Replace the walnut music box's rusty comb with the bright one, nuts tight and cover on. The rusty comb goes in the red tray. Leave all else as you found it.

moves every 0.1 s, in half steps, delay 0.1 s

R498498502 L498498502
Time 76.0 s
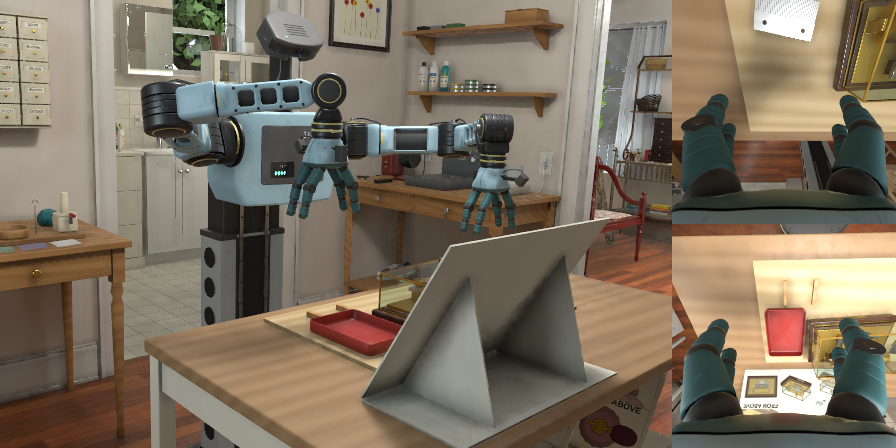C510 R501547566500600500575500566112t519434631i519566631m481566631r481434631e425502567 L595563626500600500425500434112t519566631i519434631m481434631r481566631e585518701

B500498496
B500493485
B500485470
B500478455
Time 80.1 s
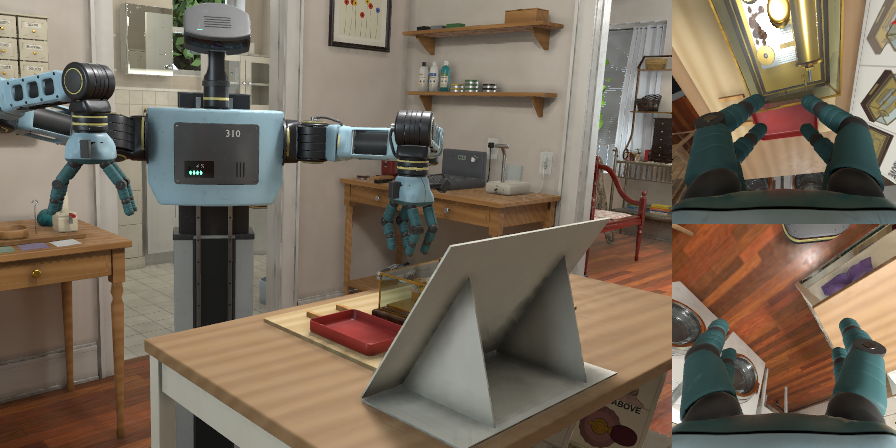C510 R397546546500600500599500515112t519434631i519566631m481566631r481434631e333504587 L543562561500600500559500419035t519525631i519473631m481473631r481527631e555519636

L550496523500374500500t500504501r500503501
L550496521500374500500
L550498523500374500500
L550498521500374500500
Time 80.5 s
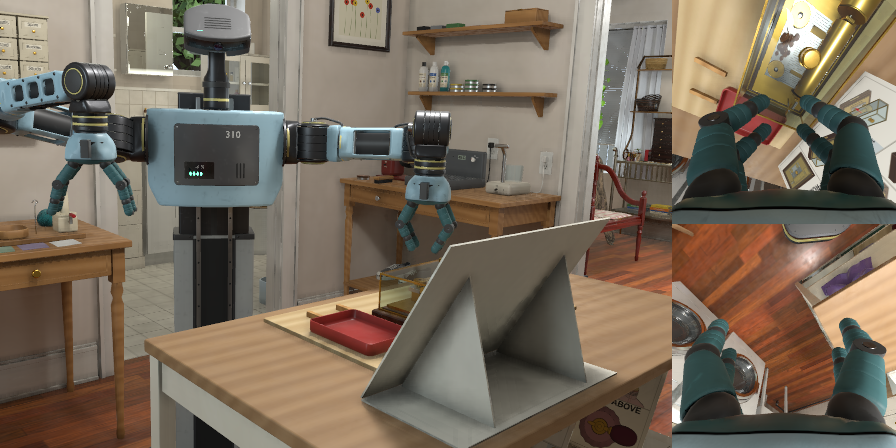C510 R397546546500600500599500515112t519434631i519566631m481566631r481434631e333505587 L552562564500600499597500477031t519524631i519477631m481477631r481524631e556519640

L550498523500376500500i500499500m500499500
L548498521500384500500
L539498516500406500500
L528498512500430500500
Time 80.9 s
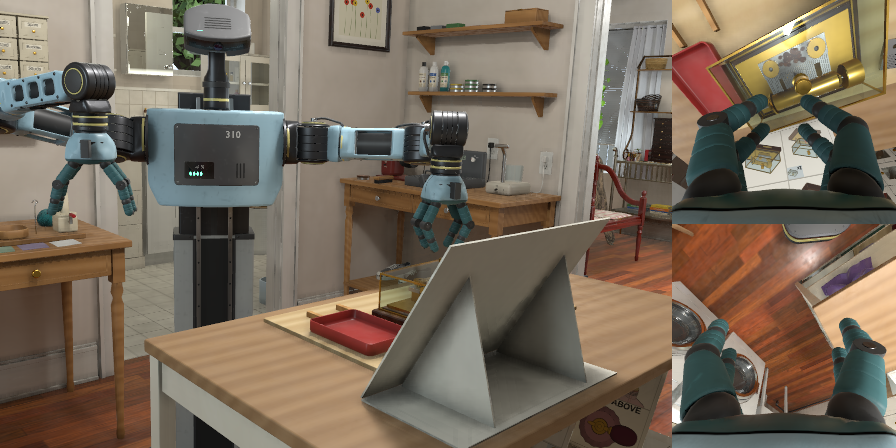C510 R397546546500600500599500515112t519434631i519566631m481566631r481434631e333505587 L561562567500600500587500550033t519525631i519475631m481475631r481525631e557519644

L513498508500458500500
hold
L501498504
hold
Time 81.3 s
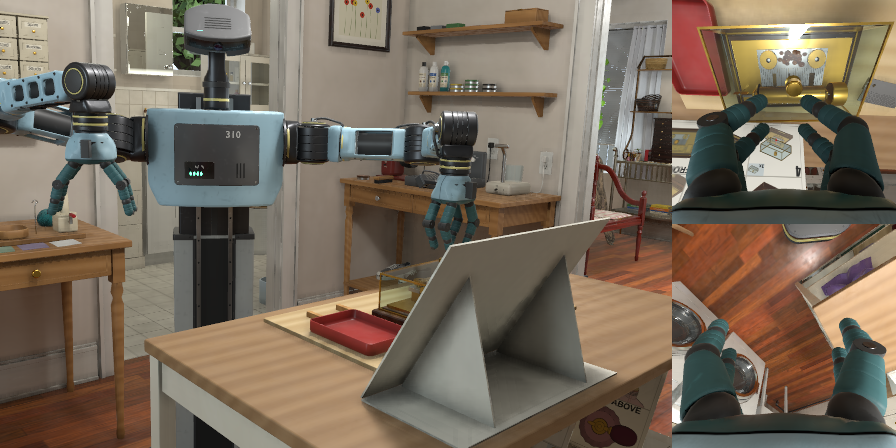C510 R397546546500600500599500515112t519434631i519566631m481566631r481434631e333505587 L564562568500600500572500570033t519525631i519475631m481475631r481525631e558519644

hold
hold
hold
R496498503 L496498503
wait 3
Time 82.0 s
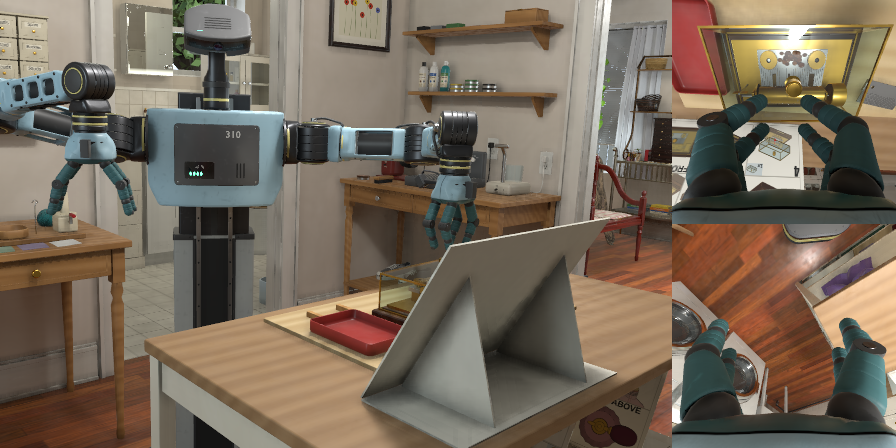C510 R397546546500600500599500515112t519434631i519566631m481566631r481434631e333505587 L563562568500600500572500570033t519525631i519475631m481475631r481525631e558519644

L498498502
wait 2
L503508506
L506522511
L510538515502498500500
L511548517
L508548513
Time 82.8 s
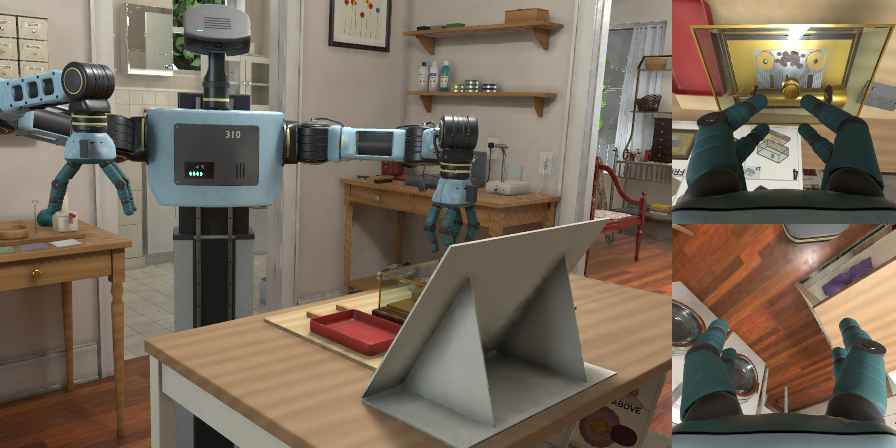C510 R397546546500600500599500515112t519434631i519566631m481566631r481434631e333505587 L565566570500600500571500570033t519525631i519475631m481475631r481525631e558521646

R498500502 L504540510
L501526504
hold
hold
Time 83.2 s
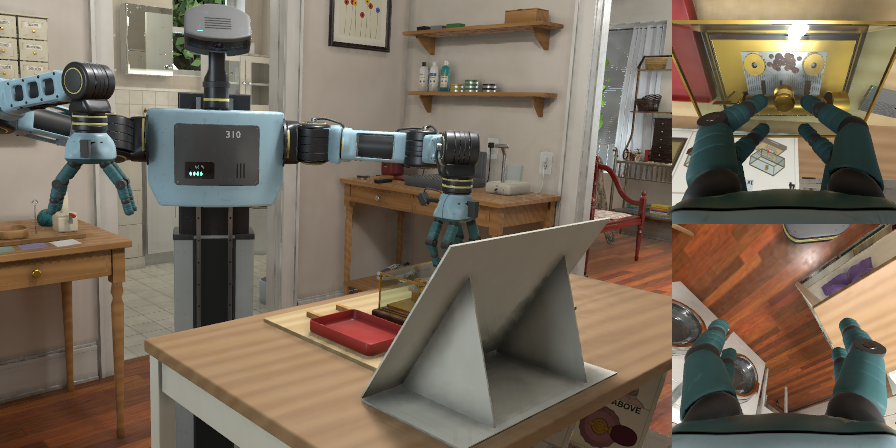C510 R397546546500600500599500515112t519434631i519566631m481566631r481434631e333505587 L566572571500600501571500570033t519525631i519475631m481475631r481525631e558522647

L498500502
hold
hold
Lt500489500i500511500m500511500r500489500
Lt500491498i500515496m500515496r500485496
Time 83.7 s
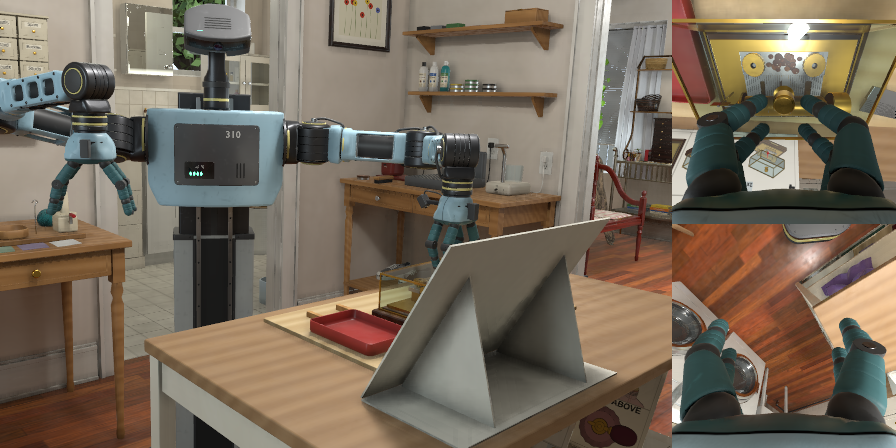C510 R397546546500600500599500515112t519434631i519566631m481566631r481434631e333505587 L566572571500600500571500570032t519524631i519475631m481475631r481525631e558522647

Lt500496500i500504500m500504500r500496500
Lt500497499i500504499m500504499r500496499
Lt500482493i500526488m500523489r500478489
Lt500470483i500543471m500540472r500460472
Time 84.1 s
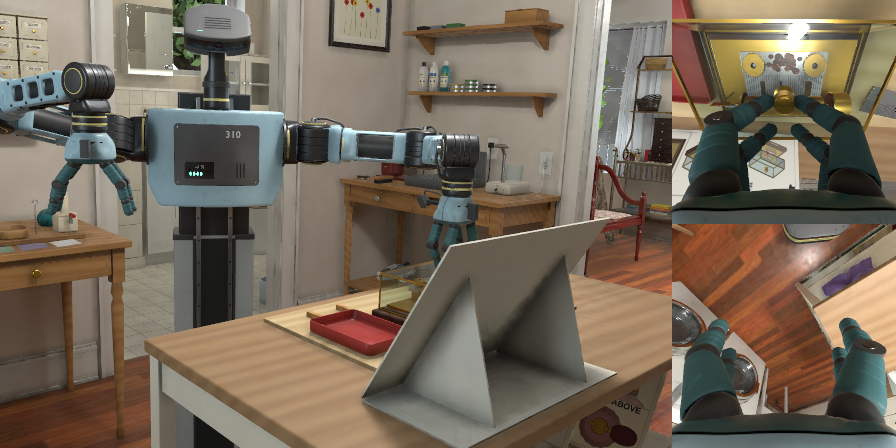C510 R397546546500600500599500515112t519434631i519566631m481566631r481434631e333505587 L566572571500600501571500570017t519516630i519483631m481490629r481510629e558522647

Lt500465477i500548459m500541464r500459464
Lm500535469r500465469
Li500548459m500535468r500465469
hold
L498490502
L498478502
L498454502
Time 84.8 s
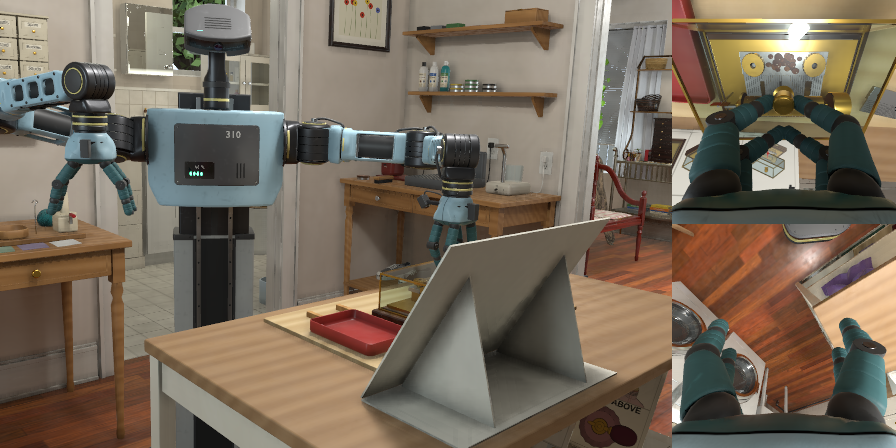C510 R397546546500600500599500515112t519434631i519566631m481566631r481434631e333505587 L566572571500600500571500570014t519515630i519484631m481496626r481505626e558522647

L496424503
L492398501e494470487
L488382498500504500500
L468380491500512500500
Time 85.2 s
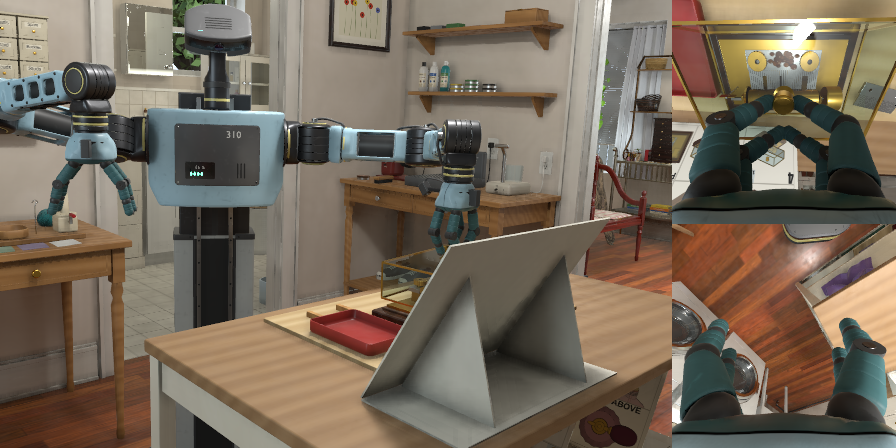C510 R397546546500600500599500515112t519434631i519566631m481566631r481434631e333505587 L566562571500600500571500570014t519515630i519484631m481496626r481505626e558518646

L440396479500526500500
L412424469500538500500
L395452464500546500500
L389474461500550500500
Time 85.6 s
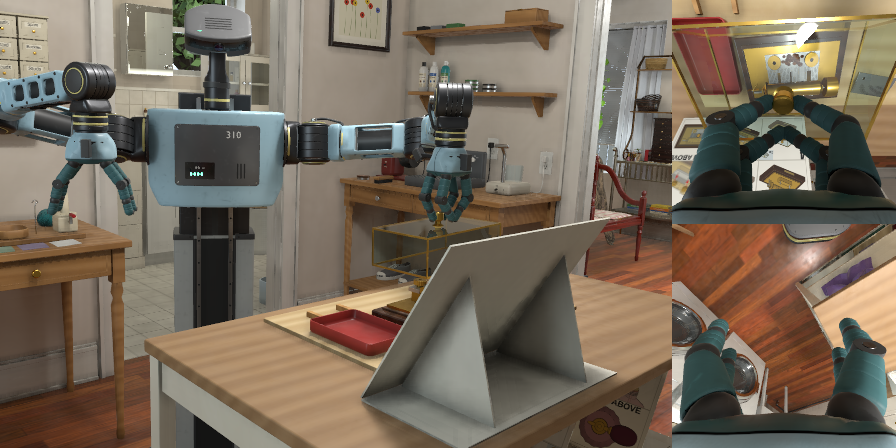C510 R397546546500600500599500515112t519434631i519566631m481566631r481434631e333505587 L559548568500600500578500562014t519515629i519484631m481496626r481505626e557515642

L389486461500552500500
L389494461502552500500
L389496461500550500500t500467479i500548458
L389496461500550500500
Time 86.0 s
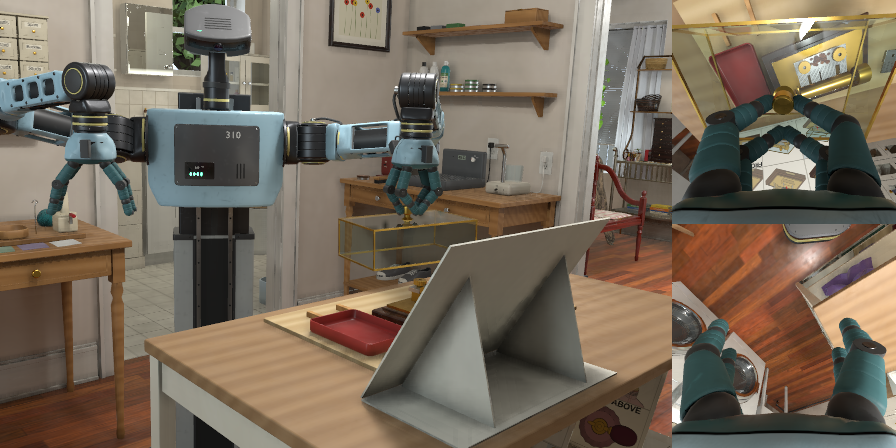C510 R397546546500600500599500515112t519434631i519566631m481566631r481434631e333505587 L539545560501600500594499534014t519514629i519484631m481496626r481505626e552513631

L389494461500550502500
L389494463500550502500
L389494463500550502500e452488439
L389494463500550500500
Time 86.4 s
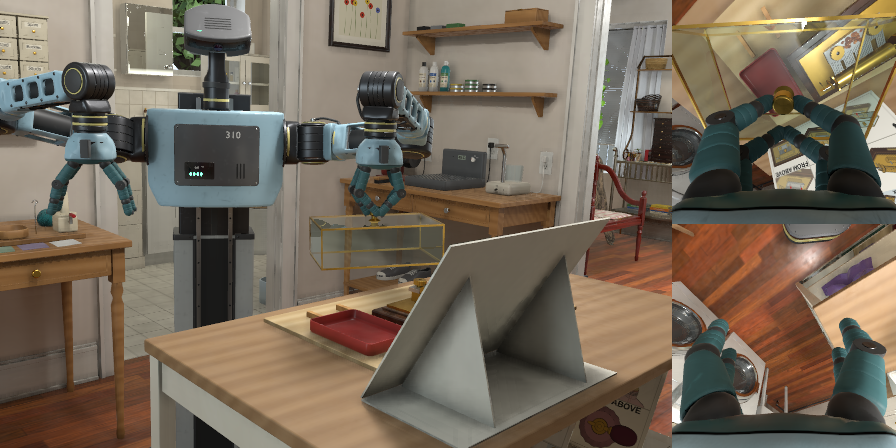C510 R397546546500600500599500515112t519434631i519566631m481566631r481434631e333505587 L524545554501600500599499511014t519515629i519484631m481496626r481505626e547513624

L389494461500550500500
L389494461500550500500
L389494463500550500500
L391494462500552500500
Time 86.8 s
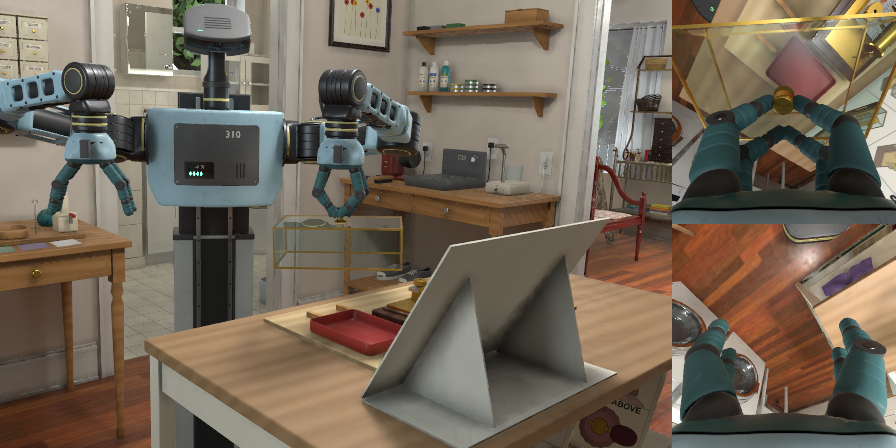C510 R397546546500600500599500515112t519434631i519566631m481566631r481434631e333505587 L506545548501600500599499483014t519515629i519484631m481496626r481505626e538511614

L391494462500552500500
L391498462500550500500
L391502462498550500500
L395518462498548500500
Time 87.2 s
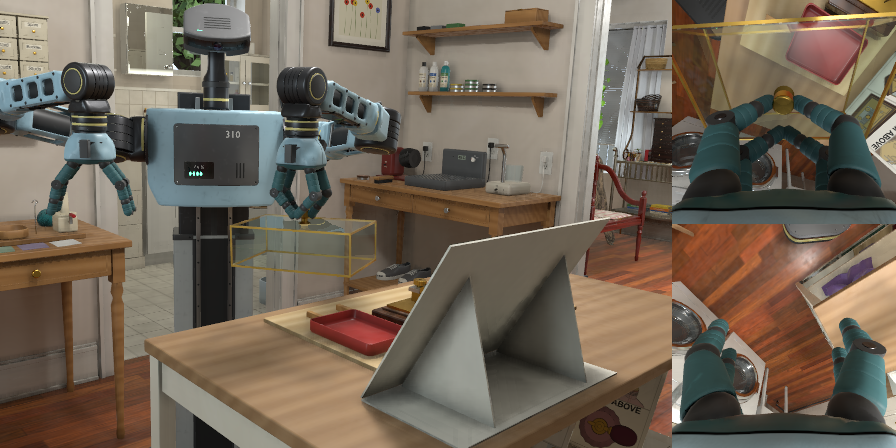C510 R397547546500600500599500515112t519434631i519566631m481566631r481434631e333505587 L489545541501600501590500456014t519515629i519484631m481496626r481505626e526510605

L399544465498546500500
L417576472500538500500
L442606481498528500500
L468622491498516500500
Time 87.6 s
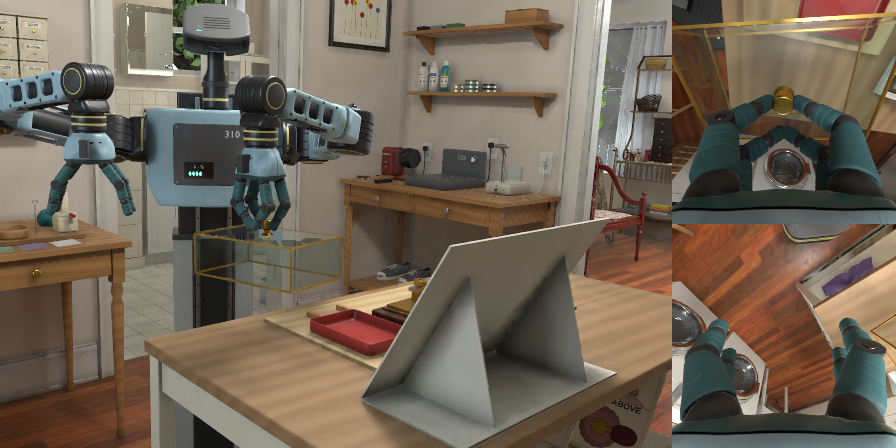C510 R396547546500600500599500515112t519434631i519566631m481566631r481434631e333505588 L471554534501600501574500433014t519515629i519484631m481496626r481505626e510514598

L490628498
L498614502
L503590506
L503564506500500500500i500548457
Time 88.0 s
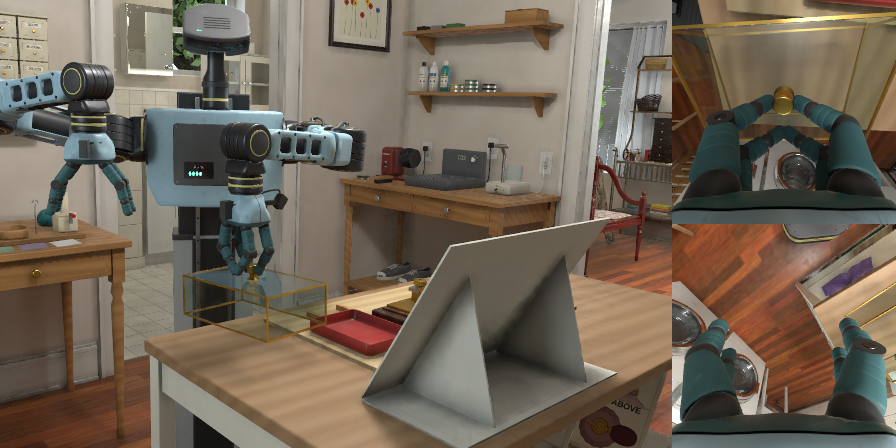C510 R397547546500600500599500515112t519434631i519566631m481566631r481434631e333505588 L468572533500600500570500429014t519515629i519484631m481496626r481505626e510521597

L503544506
L503526504
hold
hold
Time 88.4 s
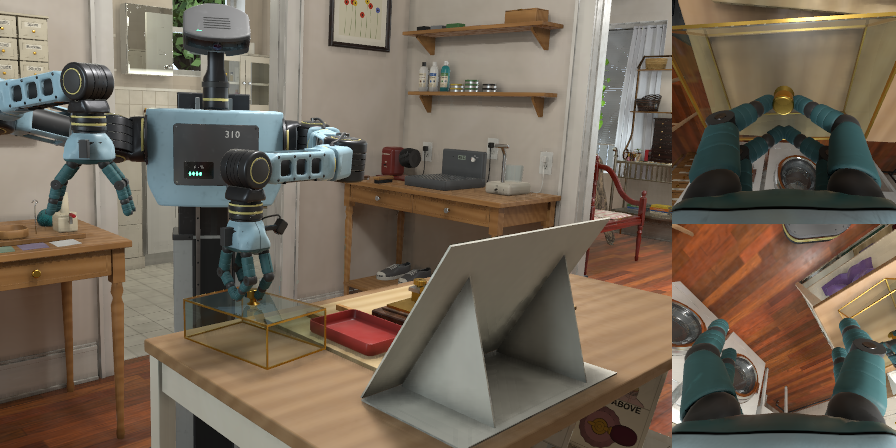C510 R396547546500600500599500515112t519434631i519566631m481566631r481434631e333505588 L468582533500600500570500429014t519515629i519484631m481496626r481505626e510525598

hold
L501496504
hold
L501500504t500474486i500541471m500529478r500471478
Lt500491496i500516493m500511494r500489494
Lt500501500i500499500m500499500r500501500
Lt500503500i500497500m500497500r500503500
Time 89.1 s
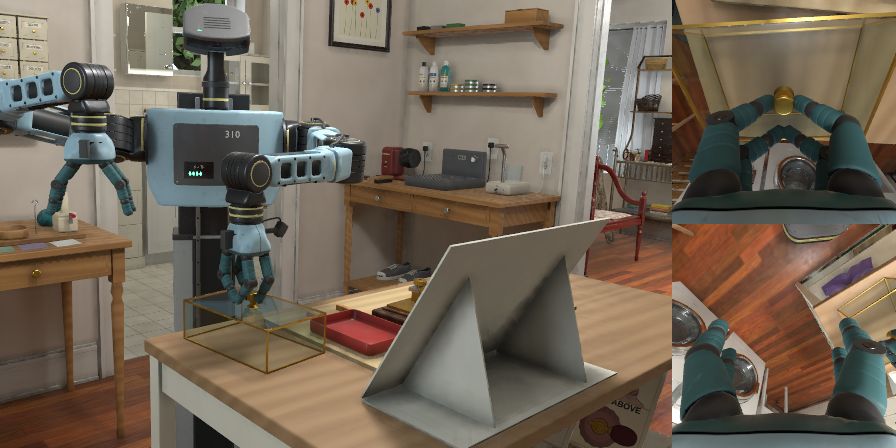C510 R396546546500600500599500515112t519434631i519566631m481566631r481434631e333505588 L468582533500600500570500429016t519516630i519484631m481495627r481506626e510526598

Lt500504500i500495500m500496500r500504500
Lt500506500i500494500m500489502r500510502
Lt500506501i500496500m500488503r500512503
Lt500502501m500489503r500511503
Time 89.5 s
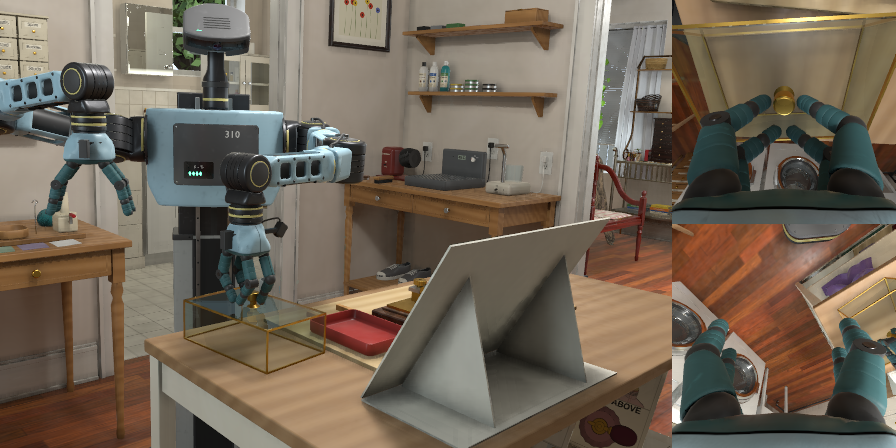C510 R396547546500600500599500515112t519434631i519566631m481566631r481434631e333505587 L468582533500600500570500429027t519522630i519478631m481487628r481513628e510526598

L503496504m500493503r500508503
L503484504m500495502
L503470504m500497501
L507446505500508500500
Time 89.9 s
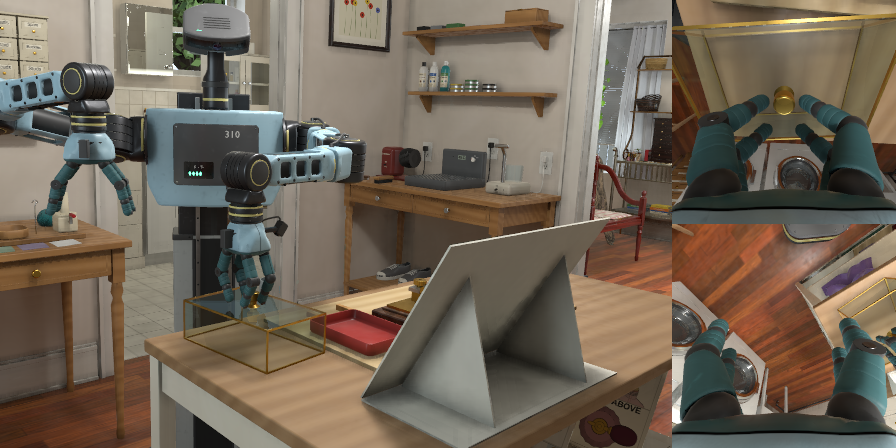C510 R396547546500600500599500515112t519434631i519566631m481566631r481434631e333505587 L468581533500600500570500429029t519523631i519477631m481478631r481522631e510525598

L518428511500522500500r500501500
L544426523500556500500
L571434538500590500500
L590456547500618500500
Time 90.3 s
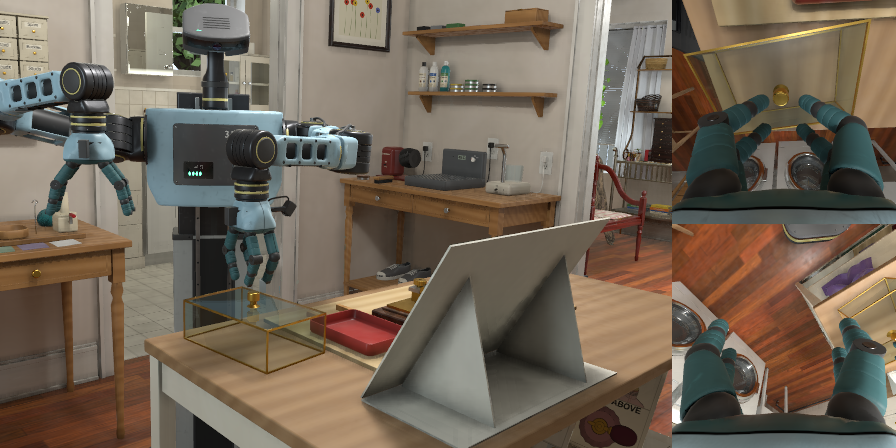C510 R396547546500600500599500515112t519434631i519566631m481566631r481434631e333505587 L472571535500600500558499418029t519523631i519477631m481477631r481523631e513521598

L601474551502630500500
L603490553502634500500
L603496553502636500500
L603498553502636500500
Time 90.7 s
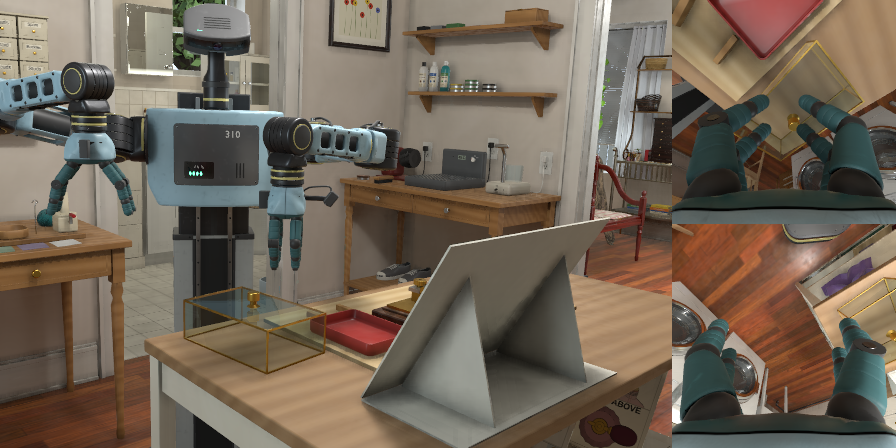C510 R397546546500600500599500515112t519434631i519566631m481566631r481434631e333505587 L487567542500600499491499400029t519523631i519477631m481477631r481523631e528519605

L603500553502636500500
L603500553502636498500
L601500553502636498500
L601498553502636500500
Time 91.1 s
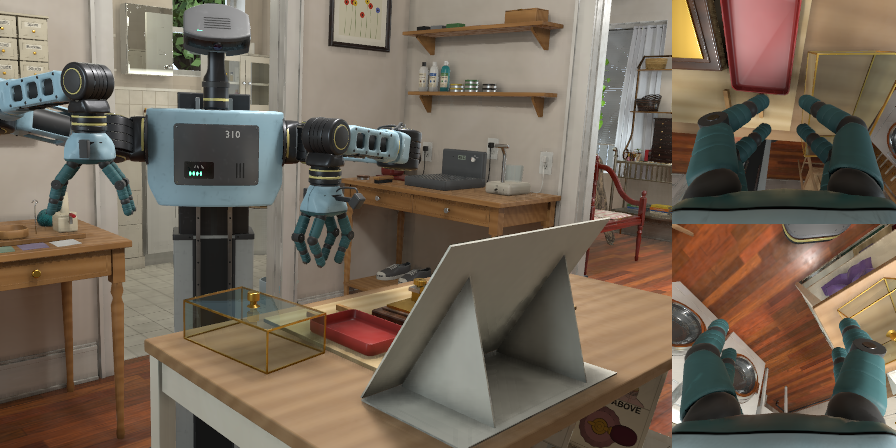C510 R397546546500600500599500515112t519434631i519566631m481566631r481434631e333505587 L506567551500600499419500441029t519523631i519477631m481477631r481523631e543520618

L601498553502636500500
L601498553502636500500
L601500553500636500500
L601500553500636500500
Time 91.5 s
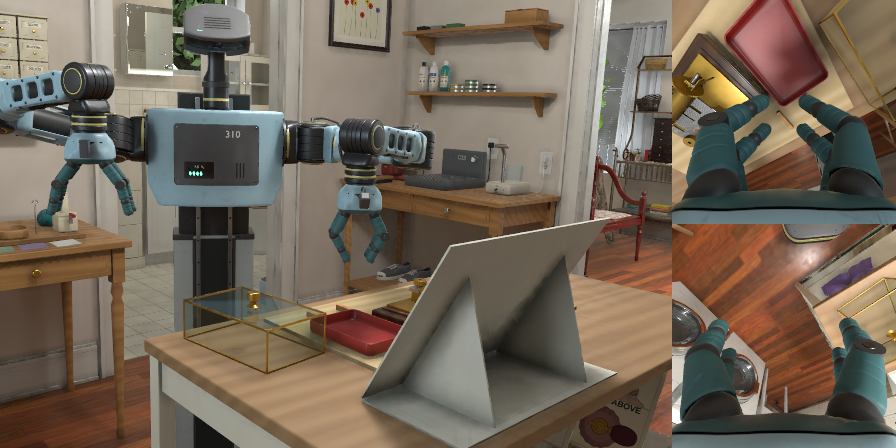C510 R397546546500600500599500515112t519434631i519566631m481566631r481434631e333505587 L522567559500600500401500512029t519523631i519477631m481477631r481523631e552521630

L601500553500636500500
L601502551502636498500e529496566
L599506551502636498500
L595520548502630498500
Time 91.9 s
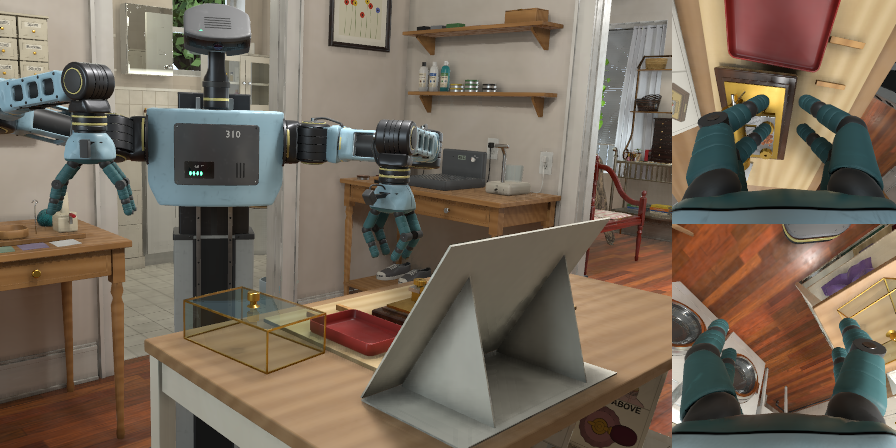C510 R397546546500600500599500515112t519434631i519566631m481566631r481434631e333504587 L538567567500600500436500577029t519523631i519477631m481477631r481523631e557521642

L586534545500618500500
L562542533500584500500
L538542520500550498500
L516530510
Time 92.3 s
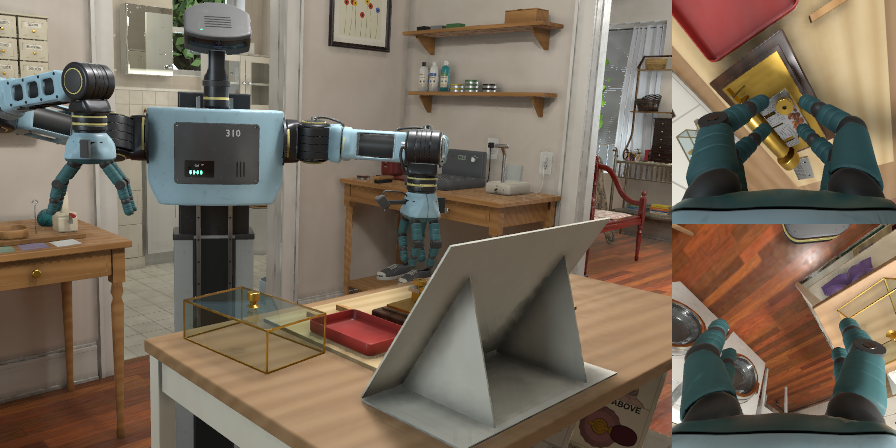C510 R397546547500600500599500515112t519434631i519566631m481566631r481434631e333504587 L549572573499600500481500598029t519523631i519477631m481477631r481523631e559522649

hold
L498504502500504500500
hold
hold
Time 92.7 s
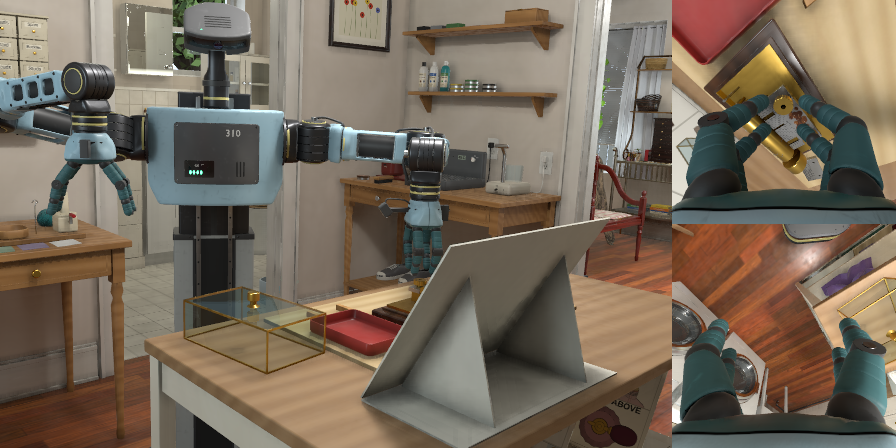C510 R397546546500600500599500515112t519434631i519566631m481566631r481434631e333504587 L551575573500600500487500599029t519523631i519477631m481477631r481523631e559522650

hold
L498504500t500496500i500504500m500505500r500495500
L498512500
L498524500t500495500i500504500m500505500r500495500
L498530500t500496500i500504500m500504500r500496500
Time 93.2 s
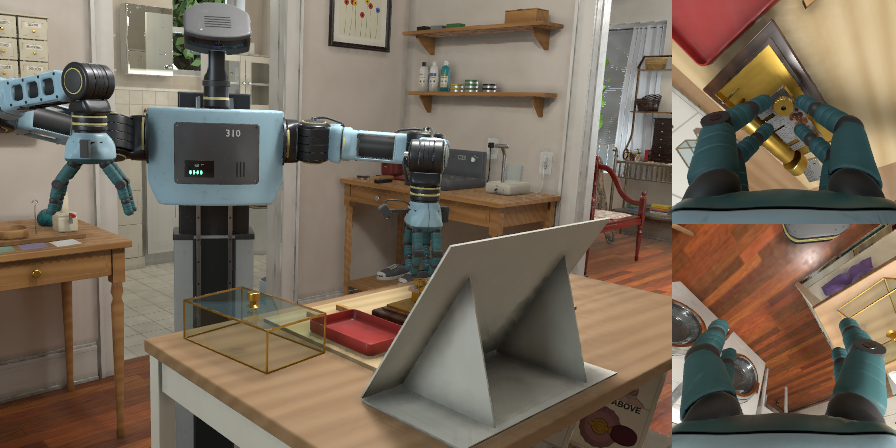C510 R397546546500600500599500515112t519434631i519566631m481566631r481434631e333504587 L551576573500600500488500599023t519519631i519480631m481481631r481519631e559523650

L498532500t500496499i500507498m500507498r500493498
L498526500t500485494i500523491m500523490r500477490
L498516502t500496499i500506498m500507498r500493498
Lt500504502i500495502m500494502r500506502
